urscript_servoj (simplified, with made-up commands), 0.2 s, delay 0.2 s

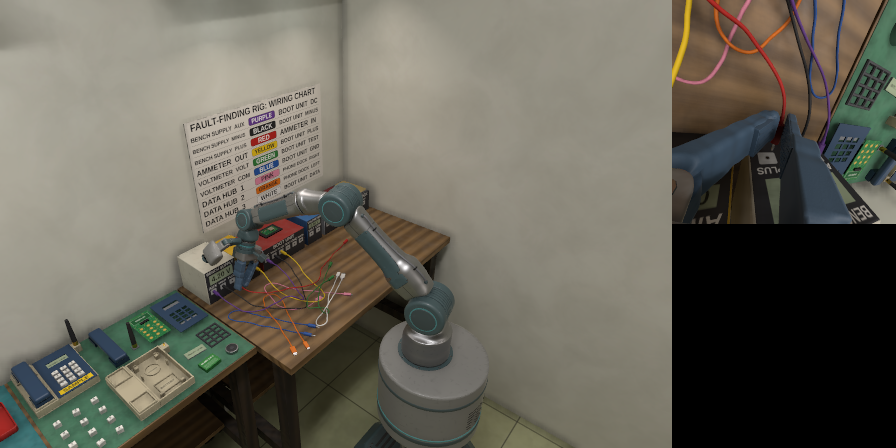R joints -12 41 77 23 60 1, 666 217 54, 0 34 -94, 1 94 34, 8. Torso joints 23. Base. Camera -455 1008 1087, 56 -66 -51, -77 -64 -1
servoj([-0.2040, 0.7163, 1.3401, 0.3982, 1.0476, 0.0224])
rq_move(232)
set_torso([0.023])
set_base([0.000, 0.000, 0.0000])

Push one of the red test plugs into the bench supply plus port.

servoj([-0.2013, 0.7160, 1.3387, 0.3988, 1.0457, 0.0204])
set_base([0.000, 0.000, -0.0001])
